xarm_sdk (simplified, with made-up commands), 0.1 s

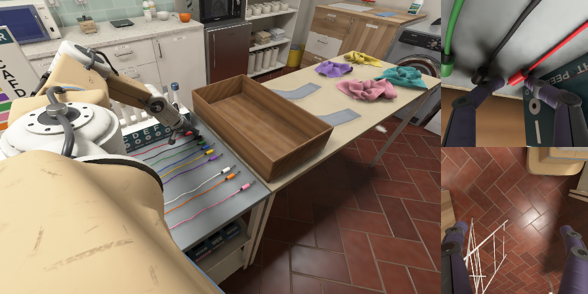R 365 -368 252, 0 0 -100, 0 100 0, 126, tips 0 -74 146, 0 74 147. L 346 706 15, 47 34 -81, -58 81 1, 27, tips 0 22 146, 0 -21 146. Base. Head 55 44. Camera 64 68 588, 41 59 -70, 82 -57 0
right.set_servo_cartesian([364.8, -368.1, 251.6, -180.0, -0.1, 180.0])
right.set_gripper_position(850)
right.move_thumb(0.0, -74.4, 146.1)
right.move_index(0.0, 73.7, 146.7)
left.set_servo_cartesian([346.0, 705.7, 15.4, 179.6, 35.5, -144.5])
left.set_gripper_position(179)
left.move_thumb(0.0, 21.8, 145.9)
left.move_index(0.0, -21.4, 146.2)
base.move(0.0, 0.0, 0.0)
head.move(55.1, 44.0)

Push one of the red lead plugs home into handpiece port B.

right.set_servo_cartesian([365.0, -367.9, 251.8, -179.9, -0.1, 180.0])
left.set_servo_cartesian([343.1, 699.6, 14.4, 180.0, 33.4, -151.3])
left.set_gripper_position(184)
left.move_thumb(0.0, 21.3, 146.0)
left.move_index(0.0, -21.9, 146.5)
base.move(0.2, 0.0, 0.0)
head.move(54.9, 43.9)
